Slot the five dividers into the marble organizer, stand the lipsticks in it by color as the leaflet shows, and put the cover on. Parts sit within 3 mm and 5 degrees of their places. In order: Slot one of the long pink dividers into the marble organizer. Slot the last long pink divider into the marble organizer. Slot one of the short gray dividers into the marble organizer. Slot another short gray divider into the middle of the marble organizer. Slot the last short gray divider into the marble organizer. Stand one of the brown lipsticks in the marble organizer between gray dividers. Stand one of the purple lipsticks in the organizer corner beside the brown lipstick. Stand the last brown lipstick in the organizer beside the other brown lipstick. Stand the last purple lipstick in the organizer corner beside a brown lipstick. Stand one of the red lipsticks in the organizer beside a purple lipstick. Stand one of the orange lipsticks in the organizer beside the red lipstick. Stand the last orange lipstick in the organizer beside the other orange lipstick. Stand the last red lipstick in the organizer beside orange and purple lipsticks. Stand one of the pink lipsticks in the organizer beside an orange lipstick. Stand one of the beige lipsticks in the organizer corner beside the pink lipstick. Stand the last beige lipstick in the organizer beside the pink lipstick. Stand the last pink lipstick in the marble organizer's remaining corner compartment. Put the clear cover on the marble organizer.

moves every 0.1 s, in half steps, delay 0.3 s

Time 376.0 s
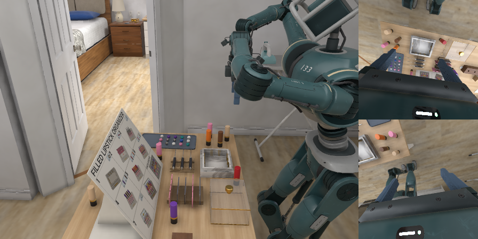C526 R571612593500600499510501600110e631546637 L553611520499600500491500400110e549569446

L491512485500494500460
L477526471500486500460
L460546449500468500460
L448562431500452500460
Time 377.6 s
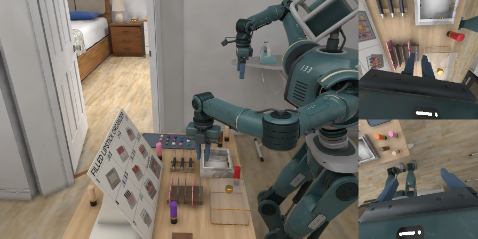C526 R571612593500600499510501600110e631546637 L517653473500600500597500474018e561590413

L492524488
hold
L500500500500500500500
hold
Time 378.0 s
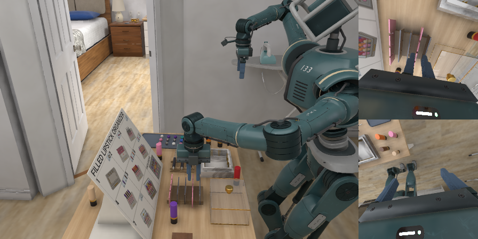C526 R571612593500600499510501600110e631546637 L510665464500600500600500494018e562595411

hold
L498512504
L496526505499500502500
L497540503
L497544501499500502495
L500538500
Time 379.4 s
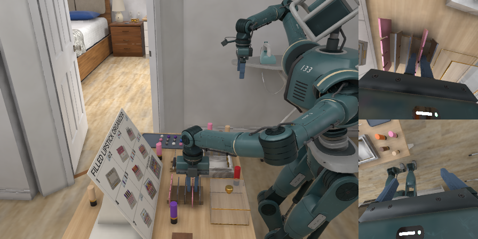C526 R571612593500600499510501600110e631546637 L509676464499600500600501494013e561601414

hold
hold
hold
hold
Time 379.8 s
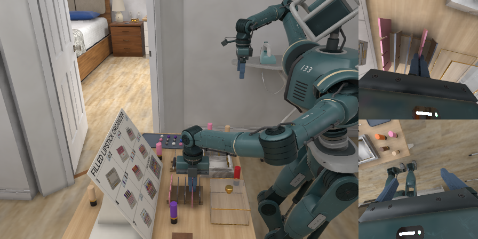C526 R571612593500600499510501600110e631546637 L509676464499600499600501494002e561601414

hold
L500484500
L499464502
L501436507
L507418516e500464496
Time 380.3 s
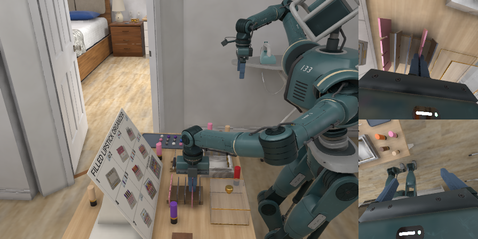C526 R571612593500600499510501600110e631546637 L509676464499600499600501494002e561601414

L517414537e495456502
L528422563e483462519
L538446585
L544468598501500498500
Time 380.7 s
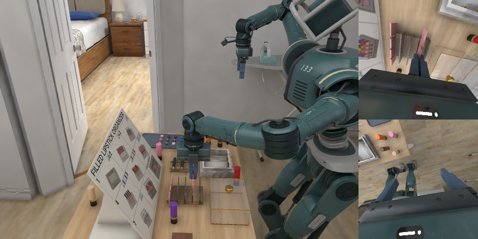C526 R571612593500600499510501600110e631546637 L510661467499600500600501494002e562595412

L546488603
L545500605501502498500
L545512605
L544524598
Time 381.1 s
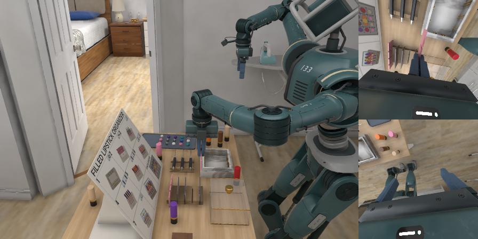C526 R571612593500600499510501600110e631546637 L519651486499600500600501494002e557590419

L537546578
L525562554
L512558529
L502542510
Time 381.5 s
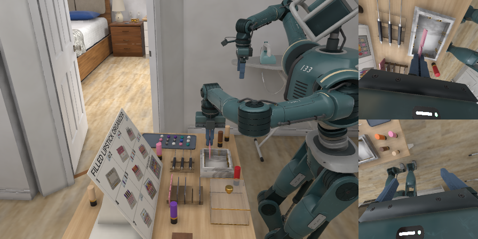C526 R571612593500600499510501600110e631546637 L529655508500600500600500493002e550592434

L500522500
hold
hold
hold
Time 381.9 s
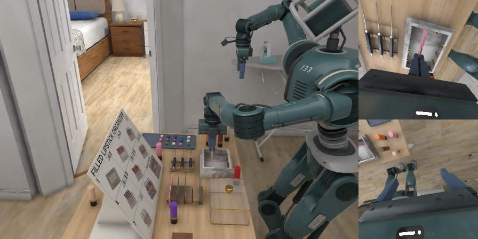C526 R571612593500600499510501600110e631546637 L531666513500600500600500494002e548598441

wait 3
L502500501
L504500500
L503502497502498501500
L501502498506498500500
L501504498508500501500
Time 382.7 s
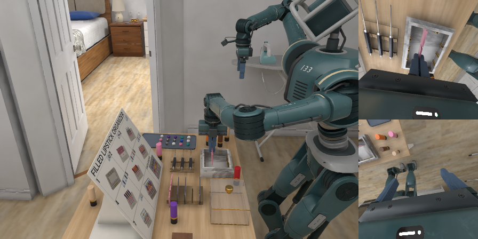C526 R571612593500600499510501600110e631546637 L531666513500600500600500494002e548598440

L501508498
L501510498503500499500
L500510500
L500508500500500500500
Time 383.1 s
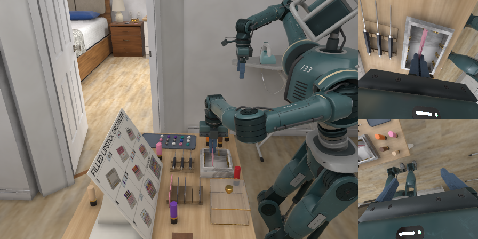C526 R571612593500600499510501600110e631546637 L532667512499600504600501494002e549599438

L500510500497500501500
L500510500496500500500
L500512500496500500500
L499512502496500500500
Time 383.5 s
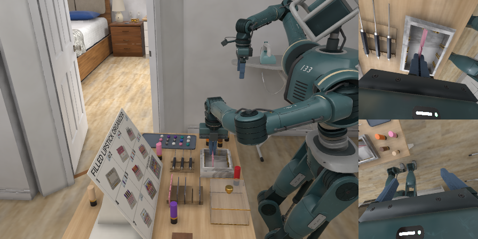C526 R571612593500600499510501600110e631546637 L532669512500600504600501494002e549600437

L499512502496500500500
L500510500
L500510500
L500510500
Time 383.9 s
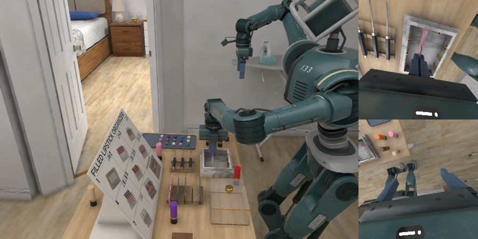C526 R571612593500600499510501600110e631546637 L532671512499600501600501494002e549601440

L500512500
L500512500
L500510500
L500508500
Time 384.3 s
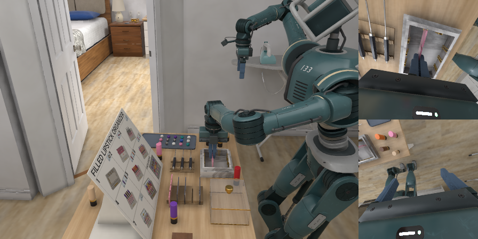C526 R571612593500600499510501600110e631546637 L532674512499600500600501494002e549602440

hold
hold
L500500500500500500514
hold
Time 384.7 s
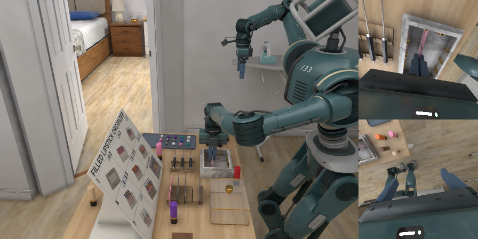C526 R571612593500600499510501600110e631546637 L532676512499600500600501494002e549603441

hold
hold
hold
L500482500
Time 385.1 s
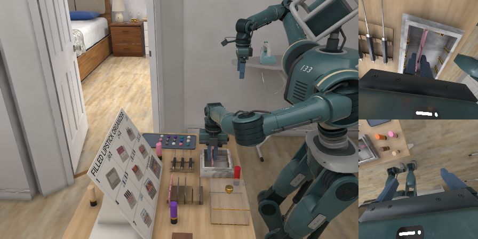C526 R571612593500600499510501600110e631546637 L532676512499600500600501494016e549603441

L498460499
L485436485
L469422466500500500503e503454471
L447436439e510456454
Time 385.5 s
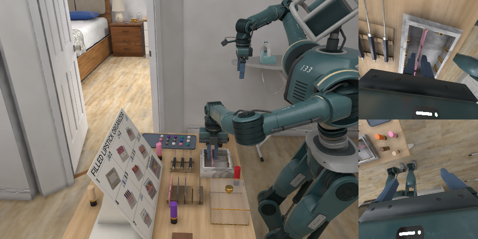C526 R571612593500600499510501600110e631546637 L532673512499600500600501494016e549603441

Re500500500 L430462419
L421484407
L418494406
L420504406499500497500
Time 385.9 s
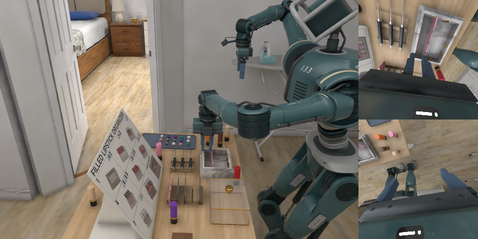C526 R571612593500600499510501600110e631547637 L523660503499600500600501494019e550594434

L418502406
L419508408
L424518410
L444528436
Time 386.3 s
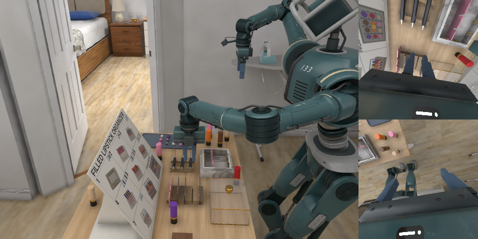C526 R571612593500600499510501600110e631546637 L505658482501600500600499494019e553593426

L467536465
L486526486
L497510497
L500502500
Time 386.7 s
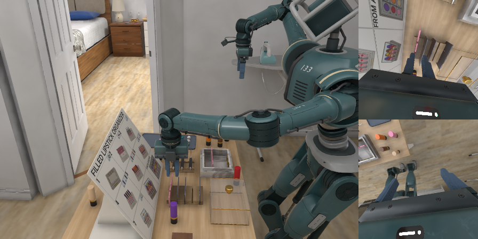C526 R571612593500600499510501600110e631546637 L491662466501600500600499494019e554595425

hold
hold
hold
L499512502
L499524502
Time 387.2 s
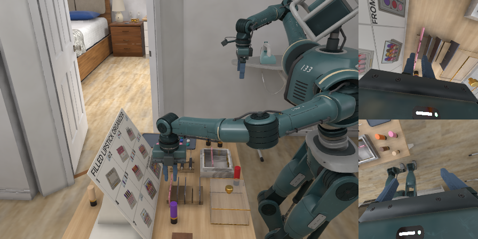C526 R571612593500600499510501600110e631546637 L490665465500600500600500494019e553597426

L499538502499500502500
L499546502499500502495
L499540502
L498526499
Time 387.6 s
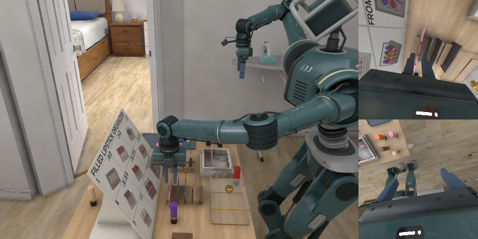C526 R571612593500600499510501600110e631546637 L490668465500600500600500494019e553598427

L500512500
hold
hold
L500500500502500501486
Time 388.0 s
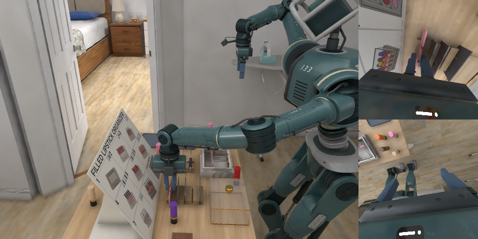C526 R571612593500600499510501600110e631546637 L490676465500600499600500494014e553602429

hold
hold
hold
hold
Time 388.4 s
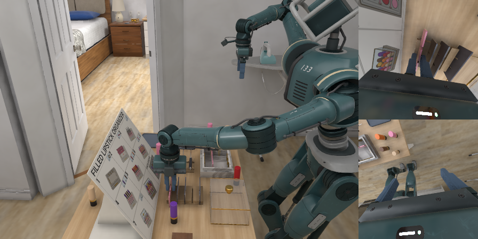C526 R571612593500600499510501600110e631546637 L490676465499600500600501494007e553602428

hold
L500484500
L500462500
L504434506
L514416514
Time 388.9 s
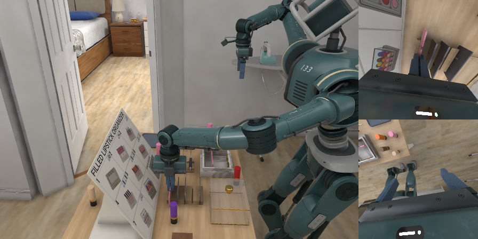C526 R571612593500600499510501600110e631546637 L490676465499600500600501494002e553602428

L533412531
L553422550
L570448566
L581474577
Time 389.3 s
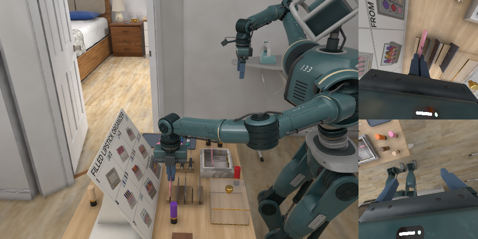C526 R571612593500600499510501600110e631546637 L491663467499600500600501494002e554596425

L586490581
L588496582
L586500581
L585504583e482496534
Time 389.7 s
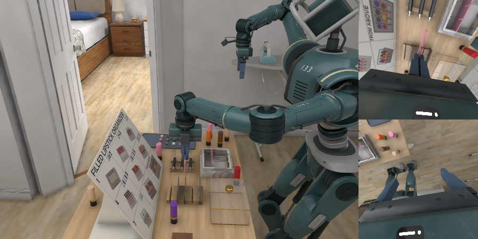C526 R571612593500600499510501600110e631546637 L506651480499600500600501494002e555590423

L584512580
L581522577
L566546560
L547562543
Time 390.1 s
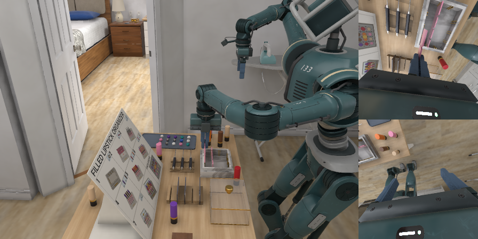C526 R571612593500600499510501600110e631546637 L524651498499600500600501494002e552590428

L525558523
L508542508
L500522500500500500500
L500508500
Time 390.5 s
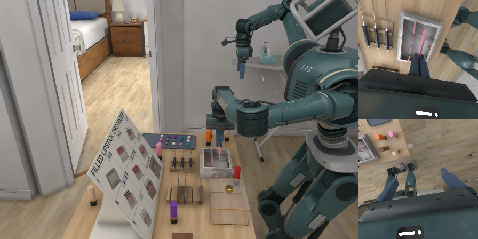C526 R571612593500600499510501600110e631546637 L539660511499600500600501494002e549595437

hold
hold
hold
hold
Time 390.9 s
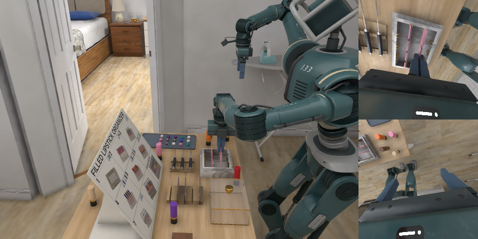C526 R571612593500600499510501600110e631546637 L540666512499600500600501494002e549598438

hold
L500502500503500499500
L501504498506500500500
L501506498506500500500
L501506498504500500500
L501508498503500499500
L501510498
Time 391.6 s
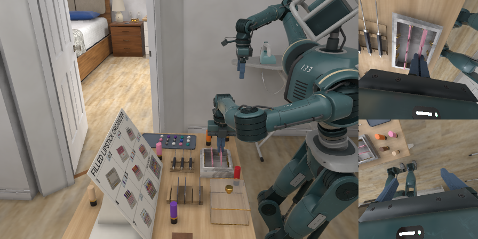C526 R571612593500600499510501600110e631546637 L540666512499600502600501494002e549598437

L499510497
L498510499497500501500
L499510502496500500500
L499512502496500500500
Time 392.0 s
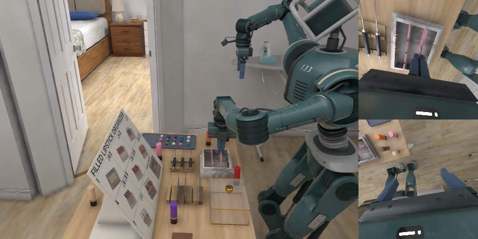C526 R571612593500600499510501600110e631546637 L540668512500600504600501494002e550599436

L500512500496500500500
L500512500
L499512502497500501500
L500510500
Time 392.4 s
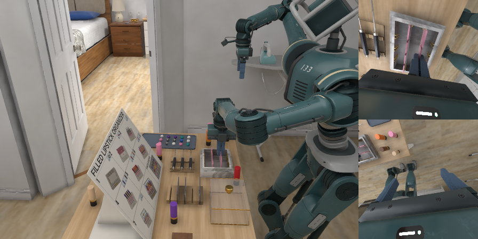C526 R571612593500600499510501600110e631546637 L540670512500600502600501494002e550600437

L500510500
L500512500
L500510500
L500508500
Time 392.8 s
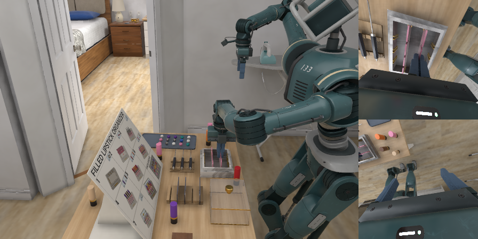C526 R571612593500600499510501600110e631546637 L540673512499600500600501494002e549601439

L500508500
L500506500
hold
hold
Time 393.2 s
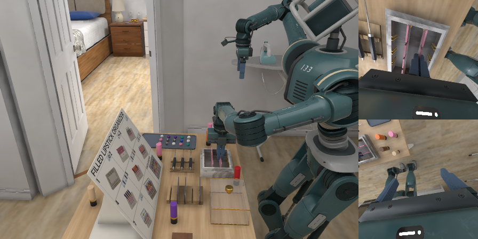C526 R571612593500600499510501600110e631546637 L540675512499600500600501494002e549603439

L500502500500500500514
hold
hold
hold
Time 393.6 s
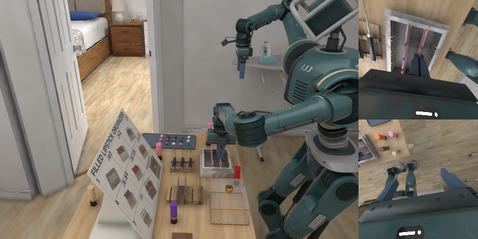C526 R571612593500600499510501600110e631546637 L540676512499600500600501494002e549603439

L500490500
L500470500
L495448491
L481432466
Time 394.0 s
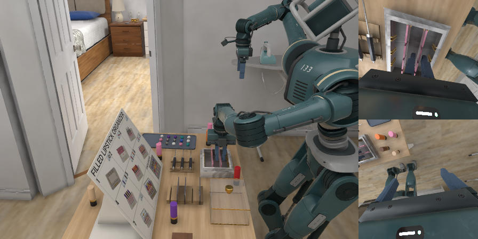C526 R571612593500600499510501600110e631546637 L540676512499600500600501494016e550603439

L469436440498500499503
L455464410
L447490394501500498500e537484420
Re500500500 L442498388e540486424
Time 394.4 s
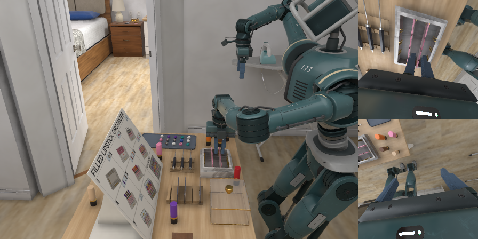C526 R571612593500600499510501600110e631546637 L537664507499600500600501494016e550598435

L443502386
L446504389
L451508404
L467520434498500499500
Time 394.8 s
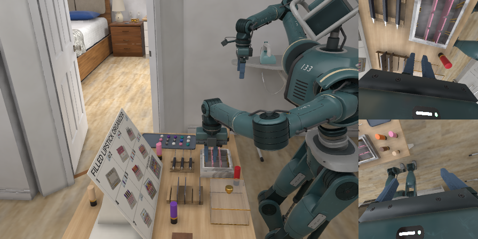C526 R571612593500600499510501600110e631546637 L526661484500600501600501494019e557593419

L482524465
L495516487
hold
hold
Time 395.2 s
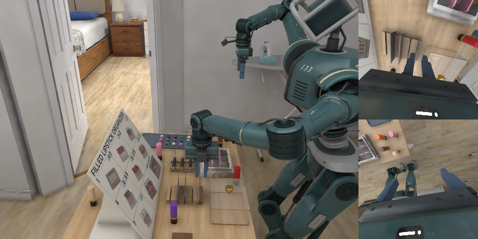C526 R571612593500600499510501600110e631546637 L517664466500600500600500494019e564594410

hold
hold
L499512497
L498524495
L499538493
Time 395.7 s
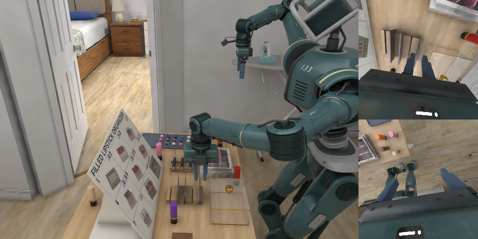C526 R571612593500600499510501600110e631546637 L516665465500600500600500494019e564595409

L499544493501500503495
L500538496
L501526498
L500514500
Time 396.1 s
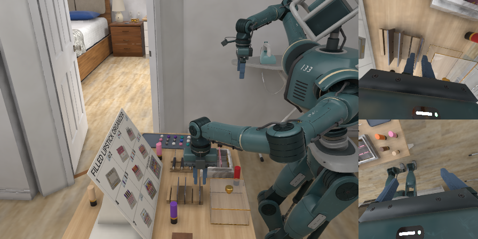C526 R571612593500600499510501600110e631546637 L516670464500600500600500494019e564597409

hold
hold
L500498500500500500486
hold
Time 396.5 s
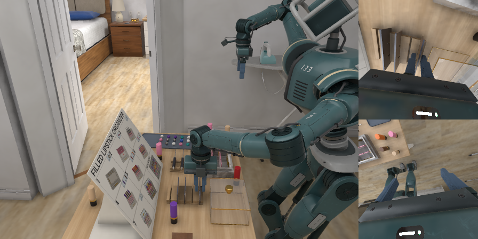C526 R571612593500600499510501600110e631546637 L516676464499600500600501494014e564599410

L500500500
hold
hold
hold
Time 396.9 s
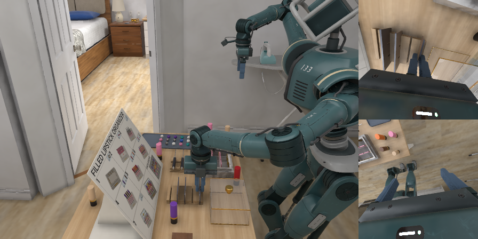C526 R571612593500600499510501600110e631546637 L516676464499600500600501494003e564599410

L500484500
L501460503
L502432510500502500500
L506412522500508500500e496458500
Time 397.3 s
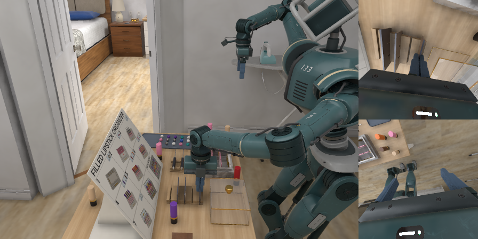C526 R571612593500600499510501600110e631546637 L516676464499600500600501494002e564599410

L516414545498532499500
L526428569498558499500
L527452581500570500500
L528476583501574498500
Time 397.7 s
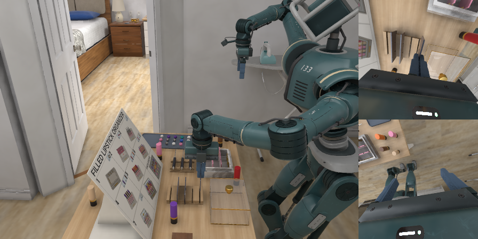C526 R571612593500600499510501600110e631546637 L517660467498600500599502489002e564593409

L527490581499574497500
L528498579500574500500
L528500579500576500500
L528502579500576500500
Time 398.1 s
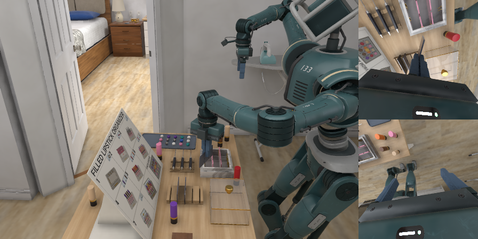C526 R571612593500600499510501600110e631546637 L523651485499600500580501440002e559589416

L528504585501574498500
L530510590503570499500e472502573
L531528586502558501500
L529544577500544500500
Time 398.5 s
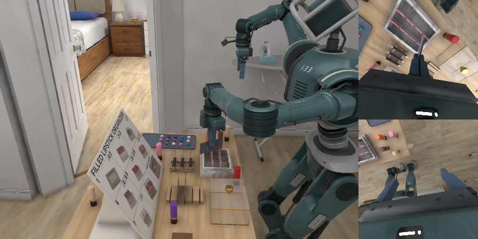C526 R571612593500600499510501600110e631546637 L530651502499600500534500406002e552589428

L519548549500524500500
L506542518
L499524502
hold
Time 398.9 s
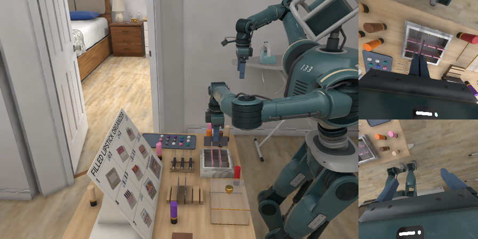C526 R571612593500600499510501600110e631546637 L536658520500600500495500400002e547592444

L500500500500500500500
hold
hold
hold
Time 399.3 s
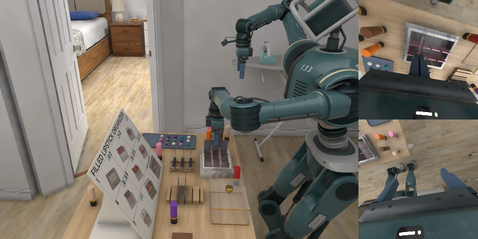C526 R571612593500600499510501600110e631546637 L536663520499600500494500400002e547595447

hold
L500502500
L500504500501500498500
L500506500500500496500
L500506500500500496500
L500506500500502496500
L500508500500500496500
